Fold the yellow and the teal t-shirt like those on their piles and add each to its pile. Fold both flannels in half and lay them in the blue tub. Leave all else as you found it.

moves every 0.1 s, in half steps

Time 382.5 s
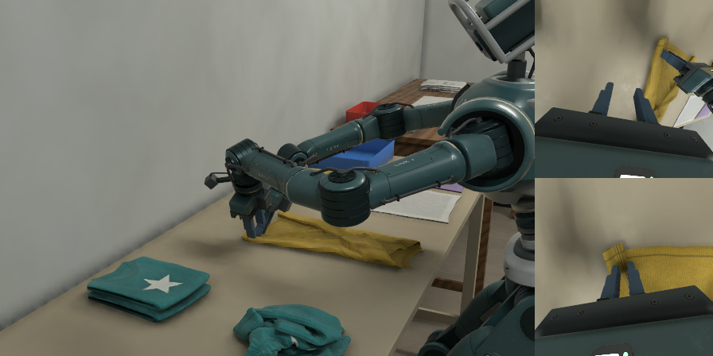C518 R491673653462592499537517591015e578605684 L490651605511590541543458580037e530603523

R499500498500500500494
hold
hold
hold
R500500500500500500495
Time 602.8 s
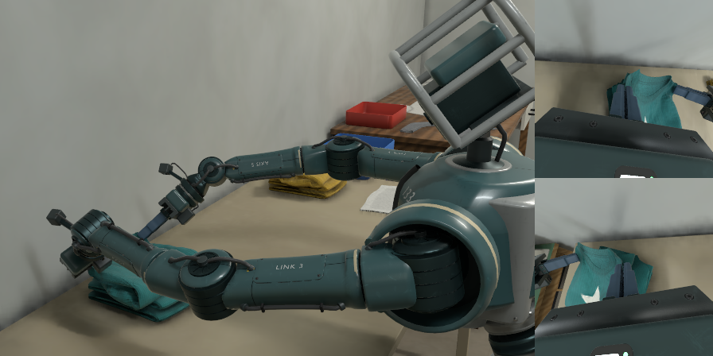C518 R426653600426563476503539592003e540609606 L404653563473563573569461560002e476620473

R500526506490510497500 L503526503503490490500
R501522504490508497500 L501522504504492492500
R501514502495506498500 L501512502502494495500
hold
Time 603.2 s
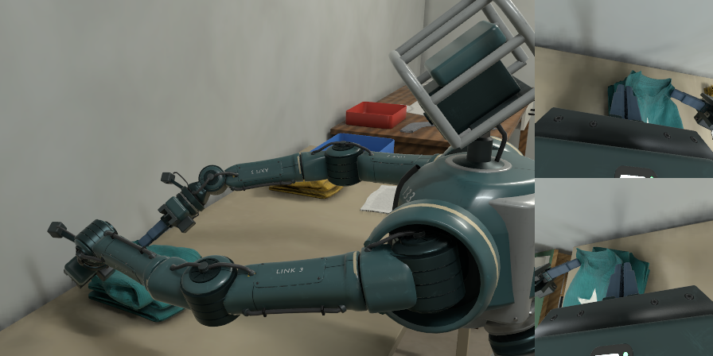C518 R426658601426563477510544589003e540611605 L405658564472563573564455563002e477622474

L500500500
hold
hold
hold
R500500500500500500517 L500500500500500500518
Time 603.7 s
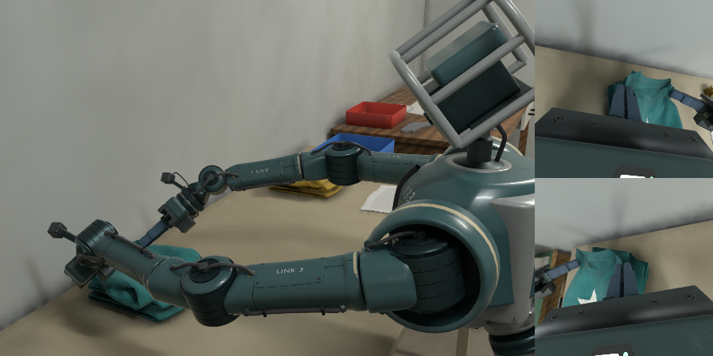C518 R426658601426563477510544589003e540611605 L405658564472563572563455563003e477622474

hold
hold
hold
hold
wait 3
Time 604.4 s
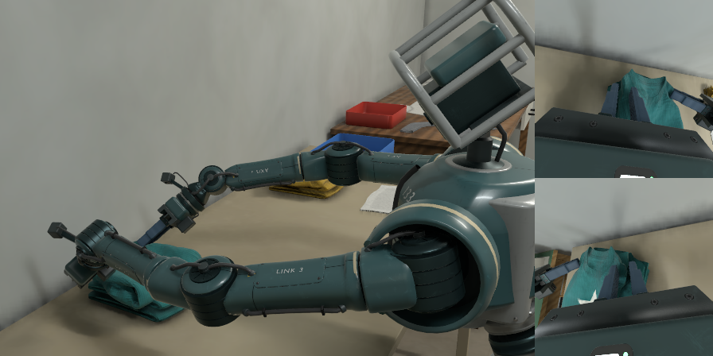C518 R426658601426563477510544589020e540611605 L405658564472563572563455563020e477622474

R506494504500500500503 L499496492500502500503
R515484514 L499486479498502501503
R524476521499498498500e520474527 L500476468498502501500e487486462
R529470522501496496500 L502470463497502499500
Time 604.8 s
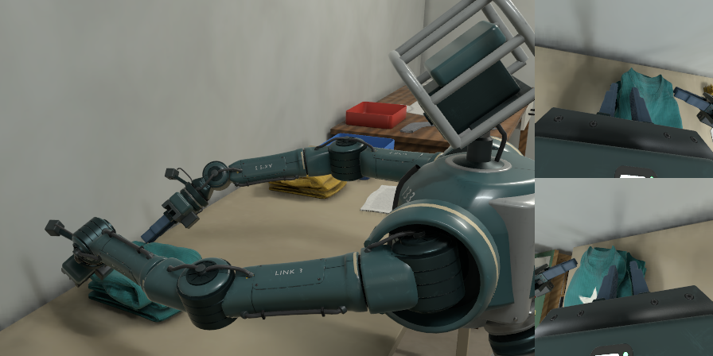C518 R429655603426563477510544589023e543608609 L405655560473563572564456563023e475621469

R532466521499496492500 L503466459494504496500
R536464517499498490500 L505462460494504494500
R539464516498498488500 L509464459492502490500
R542468513496498482500 L512466456488502485500
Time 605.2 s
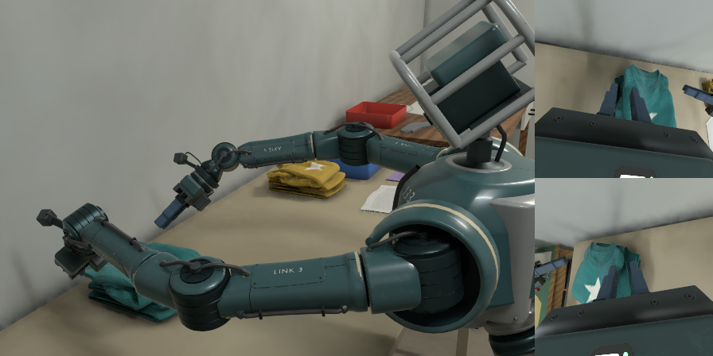C518 R436647607431568475511544589023e548601614 L406648551477568570563456564023e473617461

R543472508495498479497 L516470454486502484497
R543472508495498479500 L519470456486502484497
R542474505495498480500 L519474457488500483500
R537478504496500482500 L517478464488500485500
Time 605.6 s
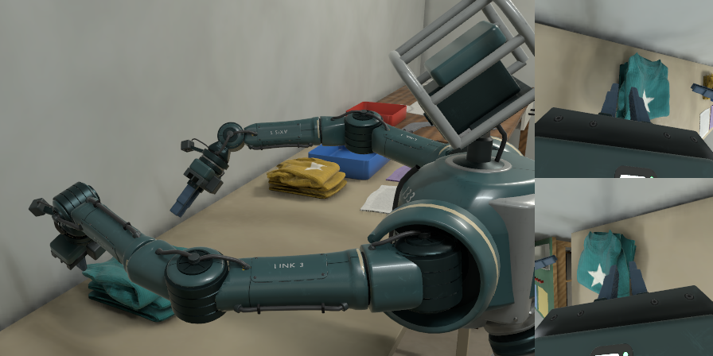C518 R445641609442576471516546588020e551595616 L410641541486576563558455567020e473611457

R526486502498500488500 L512486475492500490500
R513492500498500494500 L506492487
hold
hold
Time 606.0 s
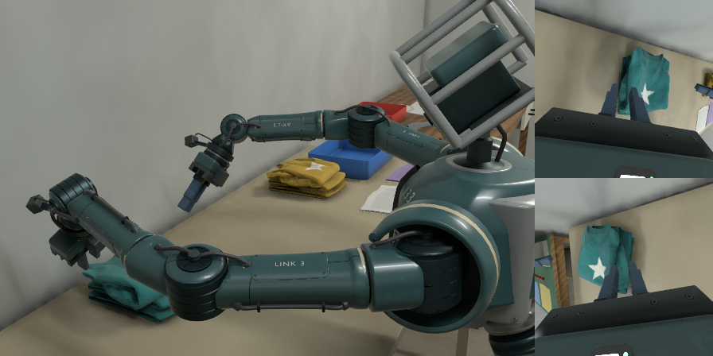C518 R449639609446579470519546587020e553593617 L412639538490579561556454569020e472609456

hold
R508512493491496499503 L508510499493500498496
R517522488482494498505 L516522497487498498490
R521530487475494496500 L520528497485496499500
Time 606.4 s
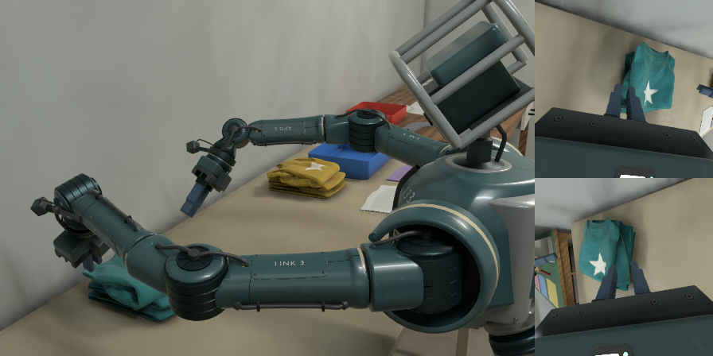C518 R451642608448577462517553583025e554595618 L414642538490583555555458572010e472609456

R521530482472492497503 L520530497482494498497
R521532482470490498500 L520532497482494496500e500494506
R521534487469492496500 L523536500482494498495e498494507
R518534485467492497500 L522538503480494498500
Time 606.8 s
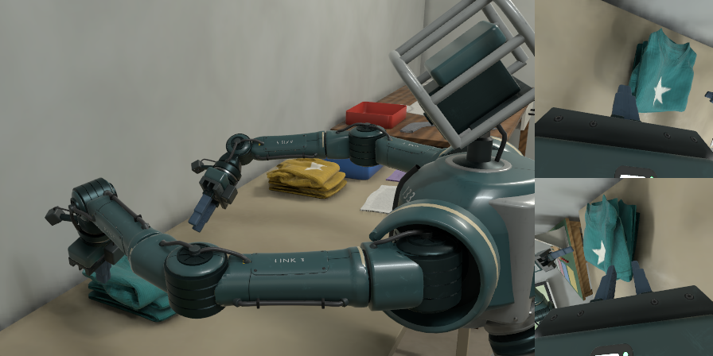C518 R456650604453567443515570570028e555604620 L418650537489589544551467580000e472609456

R516534484468492498500 L520538504480494498500
R511532483470492498500 L519538506480496498500
R508530480470494498503 L516538505481496500500
R503526478474496498500 L515536507484496501500
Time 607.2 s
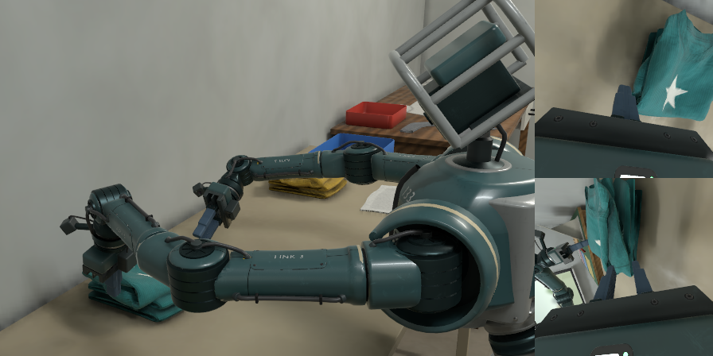C518 R458657600457553427512584553031e552614617 L422658539489595530547479585000e473610461

R500522483478498499500 L513530506486496503500
R500512487487498500500 L508518506492498501500
hold
R500500500
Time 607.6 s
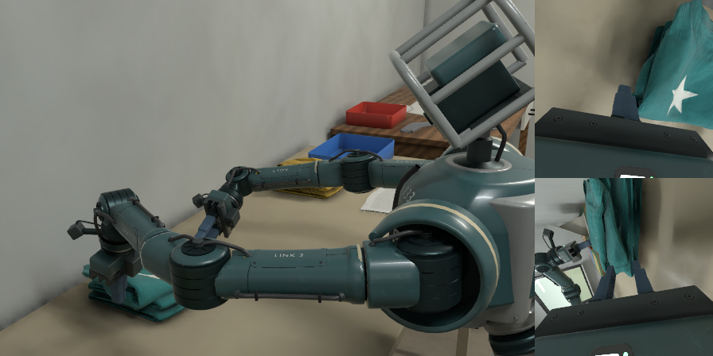C518 R458659598458547422512588546031e550619614 L424661539488596525546483587000e473610464

R500500500500500500500
L500500500
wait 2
R496504495 L503502501498500501500
R494508487 L504506505
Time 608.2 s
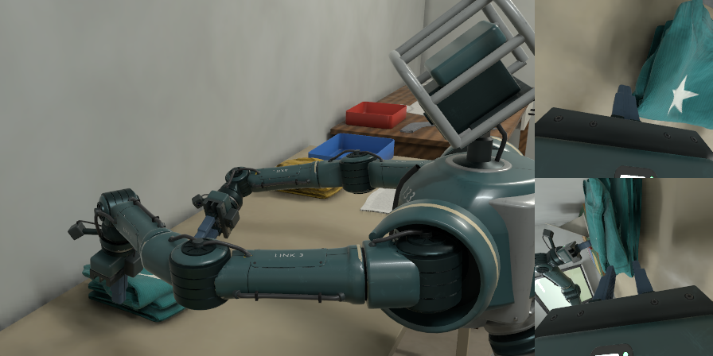C518 R458659597458547422512588546031e550619614 L424661540488596524546484587000e473610464

R492510482 L504506507497500503500
R489508480500502500500 L506508506
R490508482 L506506506498498501500
R492508484 L506506504498498501500
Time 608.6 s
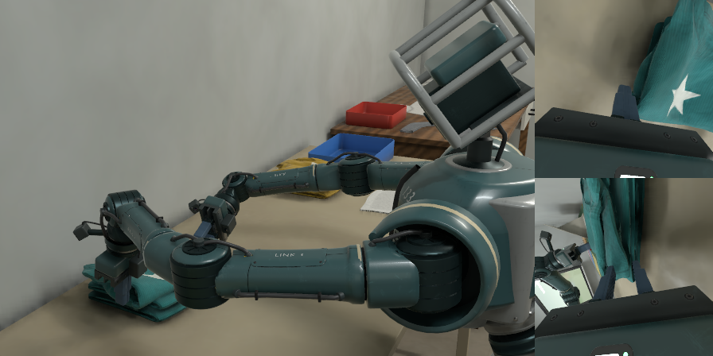C518 R456661594457547423512588546031e549620613 L425663541486596523546486588000e473611465

R494504489 L503504503
hold
hold
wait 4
R500500500500500500492
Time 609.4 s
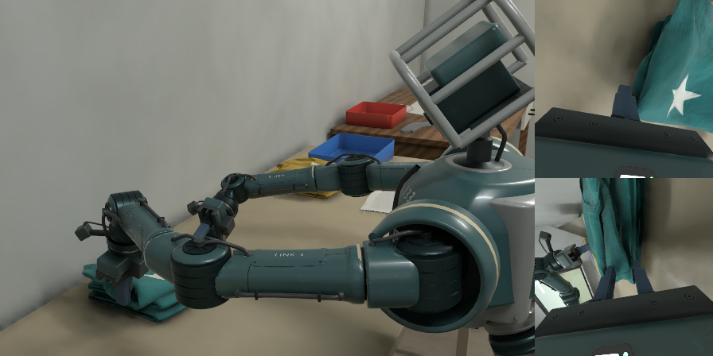C518 R455661593457547423512588546031e548620612 L425663541486596522546486588000e473611466

R499500498498500501484
R499498498
R501498497498500501490
R499498498499500503494
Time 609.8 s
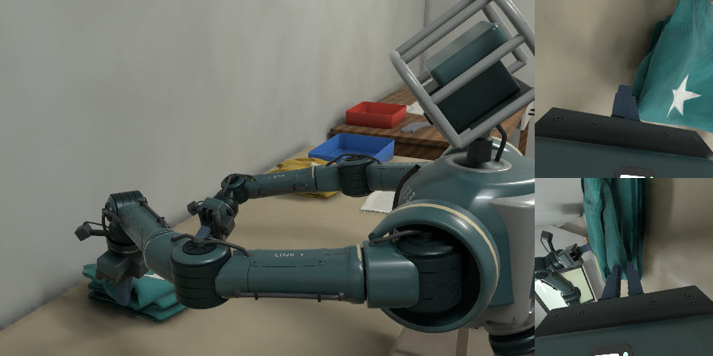C518 R455661592457545422512588545008e549620613 L425663541486596522546486588000e473611466

R499498498499500503494
R499498498498500501500
R499498498498500501495
R500500500498498501500
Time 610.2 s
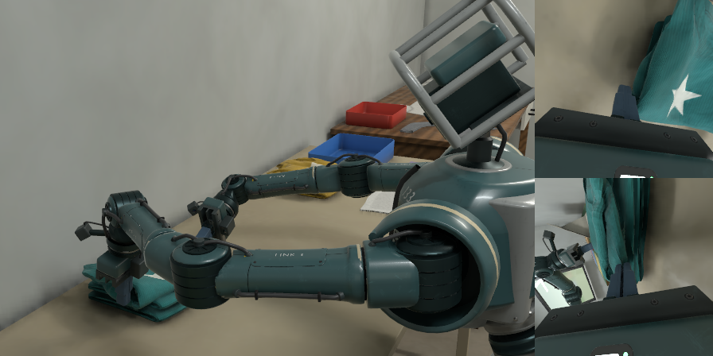C518 R455661592457544421511589544002e549621613 L425663541486596522546486588000e473611466

hold
hold
R500500500
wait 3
R497496497496500501500 L501500504498500501500
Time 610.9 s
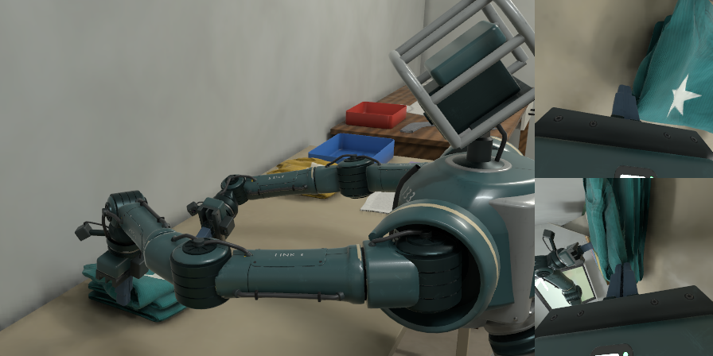C518 R455661592457544421510589544002e548621612 L425663541486596522546486588000e473611466

R496494493494500502500 L503500509
R495492491494500502500 L506500511498500501500
R494492489493500504500 L505500509498500501500
R494492489493500504500 L505500509496500501500
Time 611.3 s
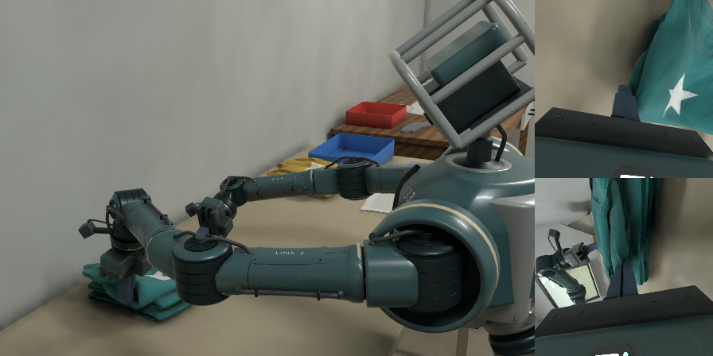C518 R454659590456539419508592539002e547622611 L426663543485597521546488588000e474611468

R492494490492500503500 L503500509
R492494490492500503500 L503500509498498501500
R494496489494500502500 L503500508499498503500
R495498491496500501500 L504500507
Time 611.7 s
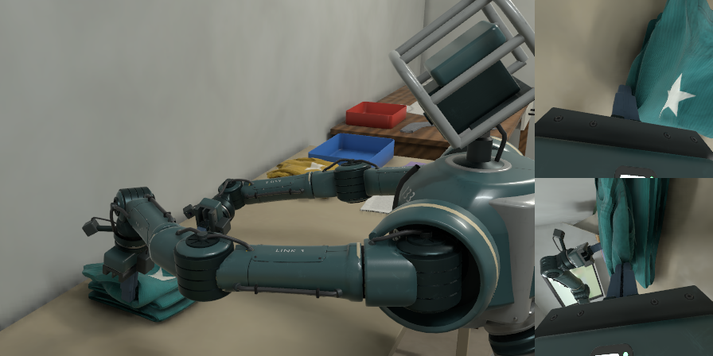C518 R452658588455535417507593535002e546623609 L427663545484597519545490589000e474610470

R494498489 L504498507498500501500
R494498489499500503500 L502498506
R494498489497500503500 L502500506498500501500
R494500489 L504500507
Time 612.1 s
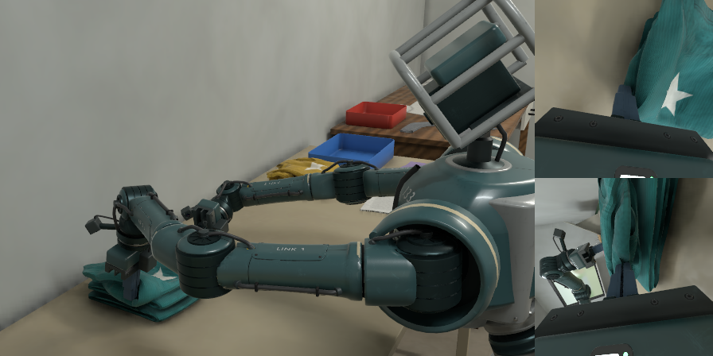C518 R451658585455532417505594534002e545624608 L428663547484597518545492589000e474610472

R494500489 L504500507498500501500
R495498491498500501500 L502500506
R494498489 L502500506498500501500
R492500490 L502500506
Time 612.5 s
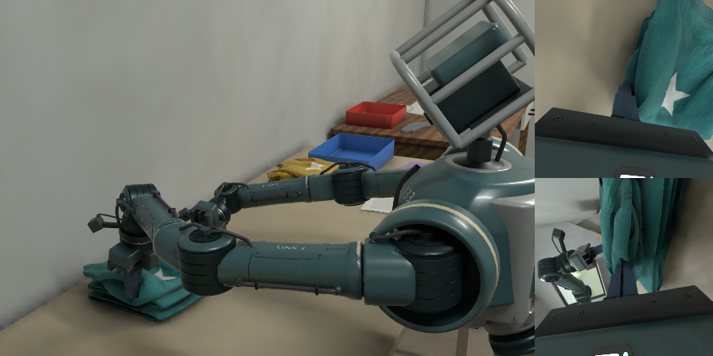C518 R450658583455532416505594533002e544624607 L428663548483597516545493589000e475610473

R494500489498500501500 L502500506498498501500
R494500489 L501500504
R494500489498500501500 L503500503499500503500
R494498489 L503500503
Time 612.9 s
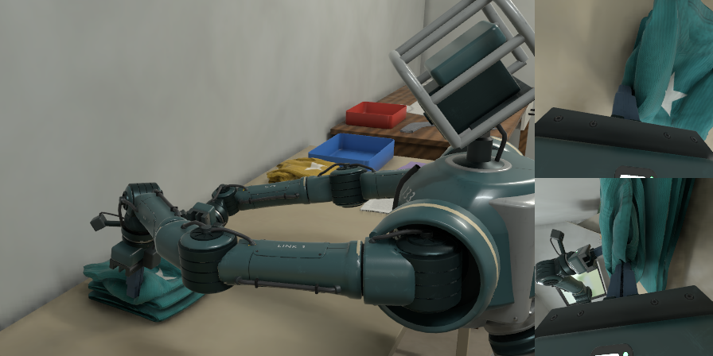C518 R449658581455530416505595532002e543624606 L429663549482597515545494589000e475610474

R494498489498500501500 L501500504498500501500
R494500489
R495500491498498501500 L501500502498500501500
hold
